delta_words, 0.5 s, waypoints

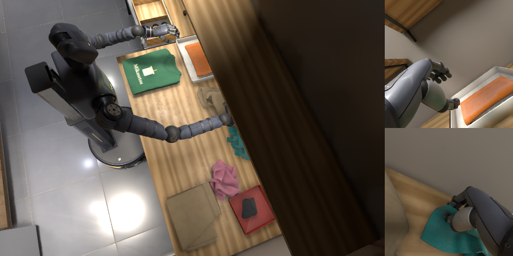R 399 1356 475, 16 99 1, 98 -16 8, 0, tips 16 45 121, 21 58 125, 4 58 125, -13 53 122, -27 54 109. L -30 1172 976, 70 70 9, -70 71 -9, 52, tips 15 -13 125, 21 -80 125, 4 -81 125, -13 -81 122, -28 -83 110. Base. Camera 2136, 7 95 32, 100 -7 0

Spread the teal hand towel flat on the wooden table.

R right 1 up 10 near 3 tipright 1t505531481i499475489m501487495r500497500l500498501 L left 1 open 1t500500500i500500500m500500500r500501500l500500500
